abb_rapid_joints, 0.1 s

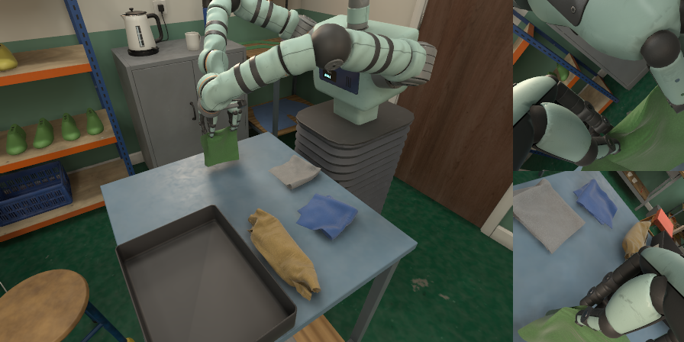R joints 122 51 -119 99 -39 38 111, 491 -53 133, 1 -5 -100, -1 100 -5, 0, tips 13 27 105, 17 40 105, 2 41 105. L joints 118 25 -121 63 -16 49 93, 571 -64 132, -1 -6 -100, 0 100 -6, 0, tips 13 -29 105, 18 -40 105, 2 -40 105. Torso joints 202. Base. Camera 854 686 576, -41 -68 -60, -85 52 -1
T_ROB_R: MoveAbsJ [121.9,51.0,-119.0,99.2,-39.2,37.6,111.2], vmax, fine, tool0;
T_ROB_R: g_MoveTo 0.2;
T_ROB_R: Set_thumb [13.4,27.4,104.9];
T_ROB_R: Set_index [17.4,39.6,104.7];
T_ROB_R: Set_middle [1.6,40.8,105.4];
T_ROB_L: MoveAbsJ [118.4,25.5,-120.7,63.0,-16.0,48.6,93.2], vmax, fine, tool0;
T_ROB_L: g_MoveTo 0.0;
T_ROB_L: Set_thumb [12.8,-28.7,104.8];
T_ROB_L: Set_index [17.7,-40.4,105.0];
T_ROB_L: Set_middle [1.8,-40.3,104.8];
Set_torso [201.8];
Set_base [0.0,0.0,0.0];

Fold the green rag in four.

T_ROB_R: MoveAbsJ [121.9,51.0,-119.0,99.3,-39.2,37.5,111.3], vmax, fine, tool0;
T_ROB_R: g_MoveTo 0.0;
T_ROB_R: Set_thumb [16.3,57.3,91.6];
T_ROB_R: Set_index [15.4,21.7,94.7];
T_ROB_R: Set_middle [4.6,31.5,100.4];
T_ROB_L: MoveAbsJ [118.4,25.5,-120.7,62.8,-16.0,48.8,93.2], vmax, fine, tool0;
T_ROB_L: Set_thumb [15.9,-58.5,90.8];
T_ROB_L: Set_index [15.2,-21.4,95.0];
T_ROB_L: Set_middle [3.7,-31.6,100.6];
Set_base [0.1,0.0,0.0];
